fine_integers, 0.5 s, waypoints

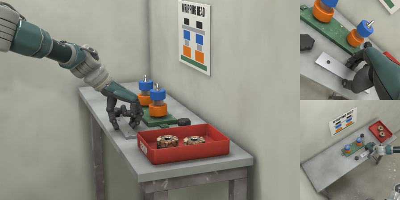R 405 -428 15, 1 -1 -100, 93 -36 2, 29, tips 15 22 125, 24 67 125, 6 67 125, -10 40 63, -21 39 57. Base. Camera -349 -1557 455, 58 77 -26, 79 -61 -3
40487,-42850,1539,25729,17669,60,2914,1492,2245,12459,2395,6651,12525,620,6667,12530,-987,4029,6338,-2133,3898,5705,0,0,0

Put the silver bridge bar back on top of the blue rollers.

43233,-41921,9298,25694,17646,92,1414,1679,4382,11899,2195,5551,12225,620,5667,12130,-977,4127,5787,-2082,3977,5266,-1,-3,0
